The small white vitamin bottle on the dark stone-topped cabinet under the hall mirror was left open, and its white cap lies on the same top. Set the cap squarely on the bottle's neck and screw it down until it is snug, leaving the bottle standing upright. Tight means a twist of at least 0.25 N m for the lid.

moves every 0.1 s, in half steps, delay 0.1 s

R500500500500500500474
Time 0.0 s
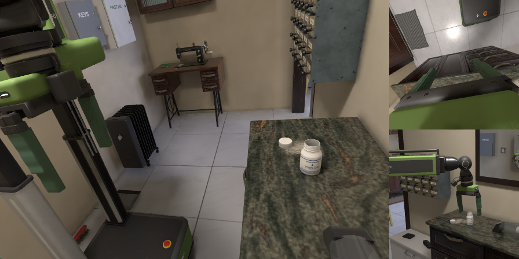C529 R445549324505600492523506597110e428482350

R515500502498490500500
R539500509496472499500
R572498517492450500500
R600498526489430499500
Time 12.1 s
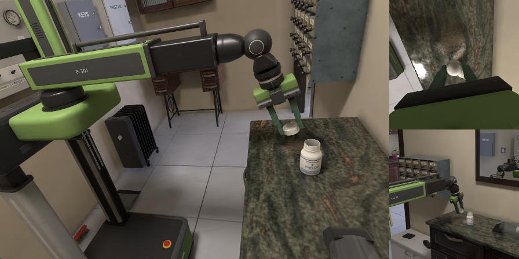C529 R554591391535593491594465498042e507528403

R485480448456420490500
R490484459465440492500
R493488471474458496500
R496492483485476498500
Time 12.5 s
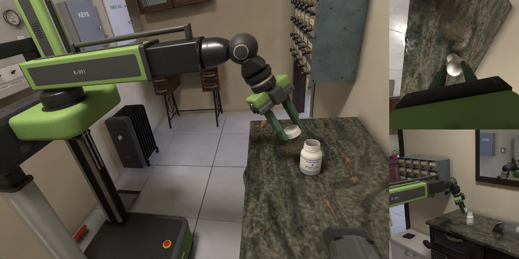C529 R552588384543589487585465540042e500528400

hold
R499498496498496499500
hold
R500500500
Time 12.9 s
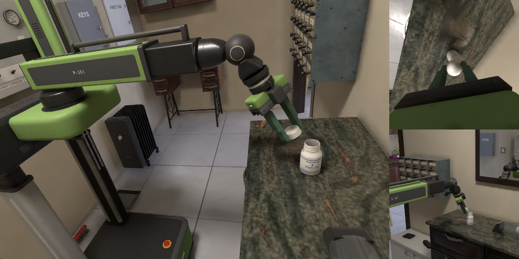C529 R552587382545588486581467548042e498528399

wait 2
R516512496503500512500
R532522490506500523500
R550528485509500529500
R554524484509500527500
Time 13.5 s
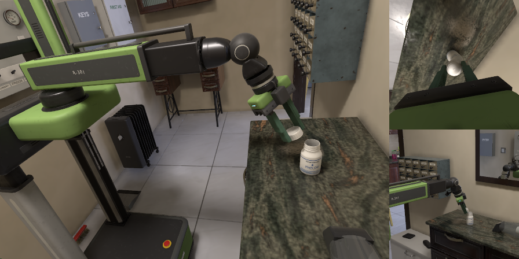C529 R554589381540591487583470548042e503528398

R546518486507500521500
R536514489504500517500
R525510492504500516500
R516510496504500516500
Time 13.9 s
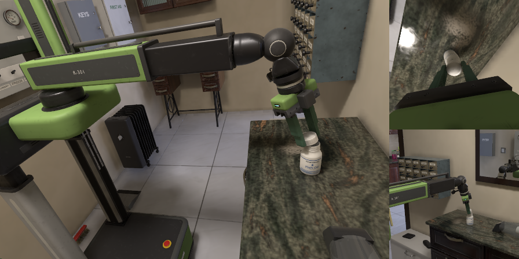C529 R562593379527596492586480546042e520528392

R508508498506500517500
R502508500507500521500
R500508500508500525500
R498508500507500527500
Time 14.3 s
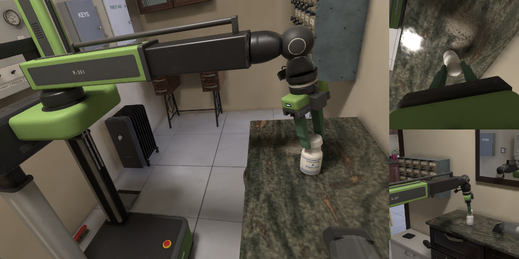C529 R564594378515599495588489546042e531528388

R498506500506500525500
R498502500505500519500
R500500500505500511500
hold
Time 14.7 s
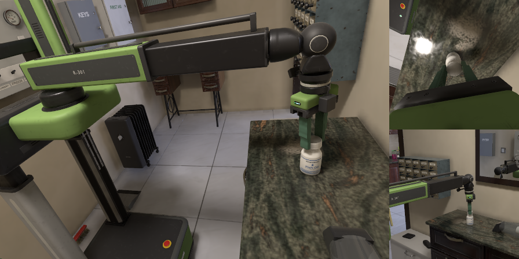C529 R564595378501600499589499546042e539528386

R500500500500500502500
hold
hold
hold
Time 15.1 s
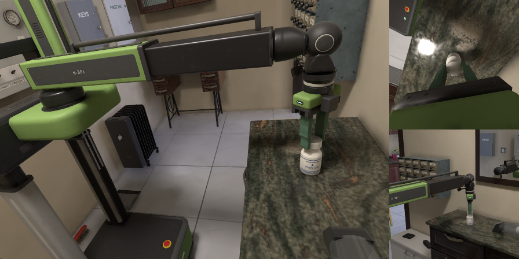C529 R564595378500600500589500546042e540528386

R500506500e500506500
R500512500e500512500
R500514500e500514500
hold
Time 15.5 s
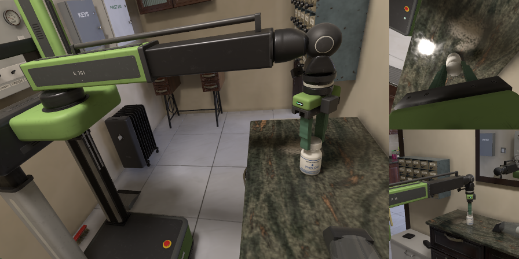C529 R564596378500600500589500546042e540530386

hold
hold
R502504500500524502500
R502504500500552502500
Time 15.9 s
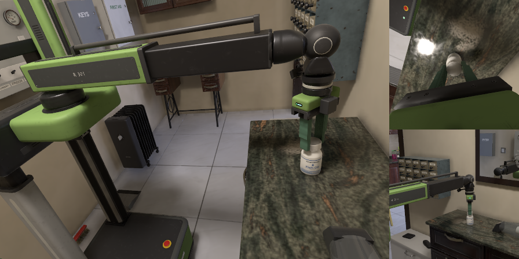C529 R563596378501600500589500545042e540530386

R502504500500590502500
R502504500500614502500
R500504500500630502500
R500504500500636502500
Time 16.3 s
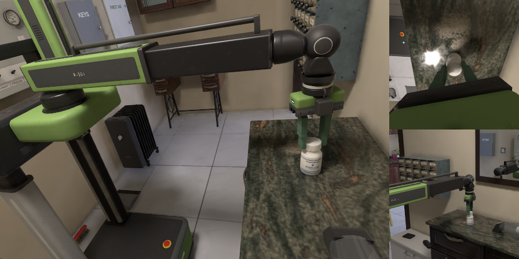C529 R564597378501600500599499485042e540530386

R500504500500638502500
R500504500500638502500
R500504500500638502500
R500504500502638501500
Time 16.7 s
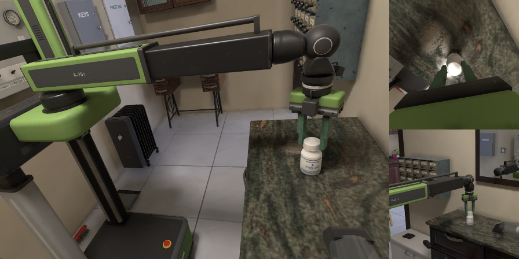C529 R564597378501600499556499417042e540530386

R498504500502638501500
R498502500502636501500
R499502502502636501500
R500502502503636503500
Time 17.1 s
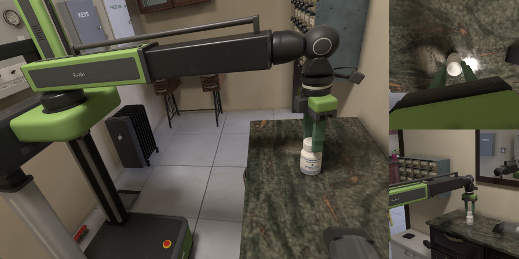C529 R564597378501600499479500402042e539530386

R499502502502638501500
R499502502502630501500
R499502504502592501500
R501502504502548501500
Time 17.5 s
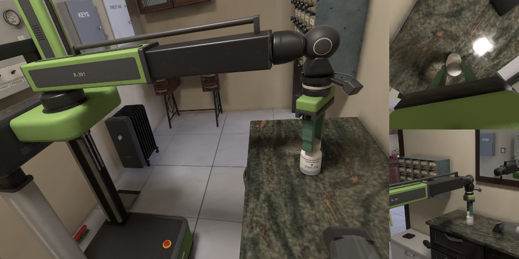C529 R563597378501600499421500438042e539530386

hold
hold
hold
R501502504502520500500
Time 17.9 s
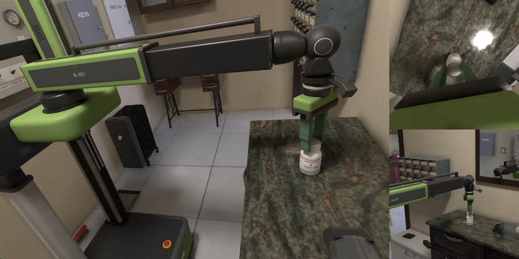C529 R563597378500600499414500448042e540530386

R501502504502544500500
R503502503502572500500
R503502503502590500500
R503502503502602500500
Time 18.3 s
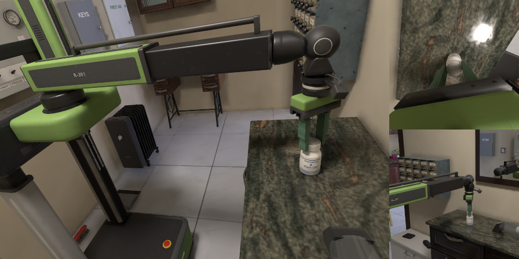C529 R563597378500600499402500481042e540530386

R503502503502602500500
R504500499500572500500
R501500498500538500500
hold
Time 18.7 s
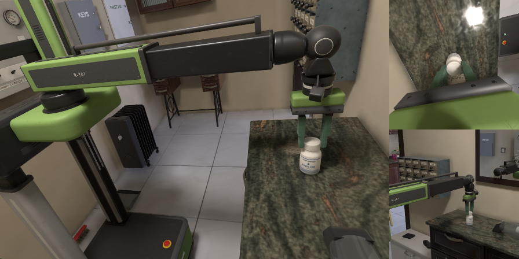C529 R564597379500600500403500525042e540530386

hold
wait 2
R500504500
R500506500
hold
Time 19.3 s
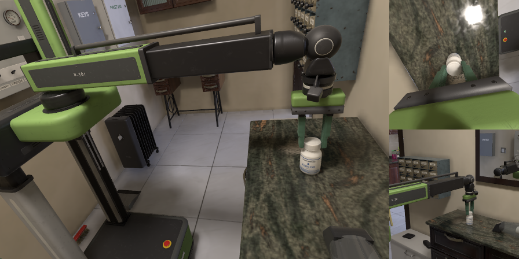C529 R564597379500600500404500528042e540530386

hold
R502506500
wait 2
R502506500500522502500
R504506499500546502500
